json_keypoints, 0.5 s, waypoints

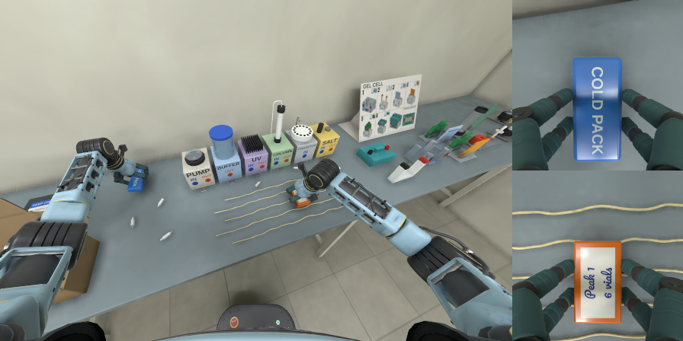R 522 -173 36, 31 8 -95, 28 -96 1, 46, tips 19 -31 131, 19 32 131, -19 31 131, -19 -31 131. L 596 507 52, 27 5 -96, 17 -99 0, 51, tips 19 33 131, 19 -34 131, -19 -34 131, -19 33 131. Base. Head 0 48. Camera 134 1 616, 67 0 -74, 0 -100 0
{"right": {"points": [485.0, -182.9, 150.0, 512.7, -141.2, 36.0, 531.1, -205.0, 36.4], "thumb": [18.6, -30.9, 130.8], "index": [18.6, 31.7, 131.0], "middle": [-18.6, 31.3, 131.0], "ring": [-18.6, -31.4, 130.9]}, "left": {"points": [564.1, 500.8, 167.3, 602.5, 472.0, 51.8, 590.5, 541.5, 52.0], "thumb": [18.6, 32.9, 130.7], "index": [18.6, -33.9, 130.8], "middle": [-18.6, -33.6, 130.9], "ring": [-18.6, 33.3, 130.8]}, "base": [0.0, 0.0, 0.000], "head": [0.000, 0.837]}

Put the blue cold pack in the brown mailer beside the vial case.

{"right": {"points": [456.5, -173.7, 220.2, 490.0, -141.6, 106.5, 500.4, -192.5, 107.0], "thumb": [18.6, -19.1, 128.3], "index": [18.6, 12.6, 126.4], "middle": [-18.6, 12.1, 126.4], "ring": [-18.6, -12.7, 126.2]}, "left": {"points": [476.5, 349.7, 236.2, 514.2, 324.9, 121.5, 508.7, 380.4, 121.3], "thumb": [18.6, 21.6, 129.0], "index": [18.6, -14.9, 127.0], "middle": [-18.6, -15.6, 127.2], "ring": [-18.6, 15.8, 127.2]}, "base": [0.0, -0.1, 0.000], "head": [-0.002, 0.836]}
